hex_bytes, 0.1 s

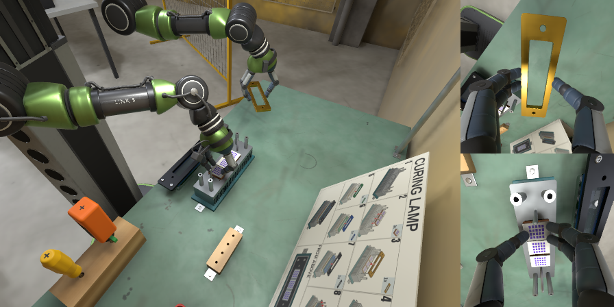R -33 532 426, -1 100 1, -85 -1 53, 27, tips 0 -22 144, 12 22 146, -12 22 146. L 96 460 688, -2 100 0, 99 2 16, 44, tips 0 31 145, 12 -31 146, -12 -31 146. Base. Camera 622, 0 74 67, 100 -1 0

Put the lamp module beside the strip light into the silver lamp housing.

7FF80281D800800800E83800800800800800800800800800800800800800800800C3E800800800800800800800800800800800800
